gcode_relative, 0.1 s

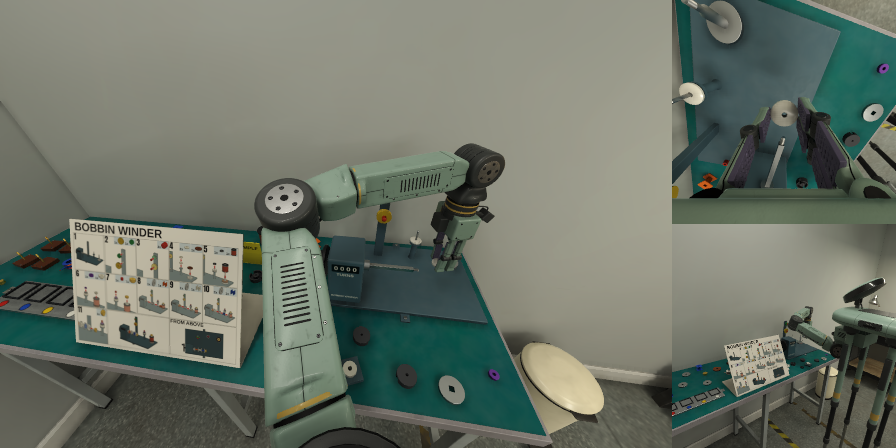R 688 -195 150, -1 0 -100, -96 -27 1, 34. Base. Camera 243 12 554, 80 11 -58, 14 -99 0

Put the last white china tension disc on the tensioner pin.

G91 G1 X21.2 Y4.5 Z6.7 A0.0 B0.0 C0.0 S26.1
